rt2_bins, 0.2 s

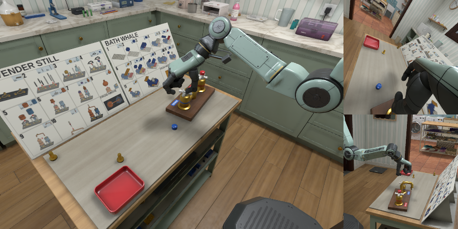R 639 104 146, 3 3 -100, 56 83 4, 22, tips 22 27 129, 23 85 130, 8 52 89, -13 49 79. Base. Camera 264 590 561, 49 -58 -65, -74 -67 4

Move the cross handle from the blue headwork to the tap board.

0 139 99 130 129 128 141 205 128 128 128 128 128 128 128 128 128 128 128 128 128 128 128
